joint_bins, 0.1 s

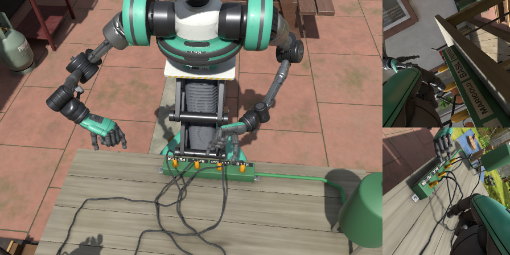R joints 22 50 -1 111 -89 91 106, 479 -257 178, 28 7 -96, -11 99 4, 54, tips 15 0 124, 15 94 125, 6 44 74, -10 40 66, -21 39 60. L joints -31 30 -5 130 91 -29 -156, 411 107 73, 95 -20 -25, 21 98 0, 54, tips 16 1 124, 15 -94 125, 6 -44 74, -10 -40 66, -21 -39 59. Torso joints 280. Base. Camera 1066 112 1035, -62 -10 -78, -11 99 -4

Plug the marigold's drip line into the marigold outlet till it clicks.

128 128 128 128 128 128 128 146 128 128 128 128 128 128 128 128 128 128 128 128 128 128 128 129 134 130 134 117 128 149 144 128 128 128 128 128 128 128 128 128 128 128 128 128 128 128 128 128 128 128
